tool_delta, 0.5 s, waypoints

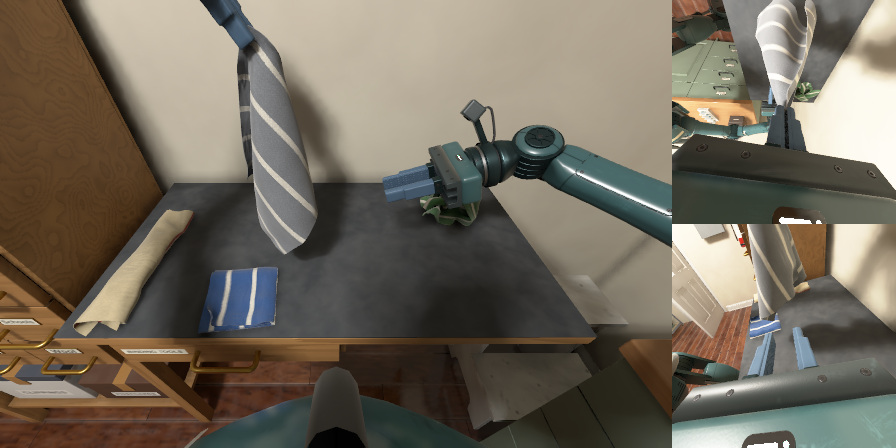R 92 257 372, -95 32 2, 2 1 100, 26. L -107 47 378, 53 85 6, 9 -13 99, 2. Base. Head 0 42. Camera 1290, 0 67 74, 100 0 0

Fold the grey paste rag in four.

R500500500 L512507494488519534502
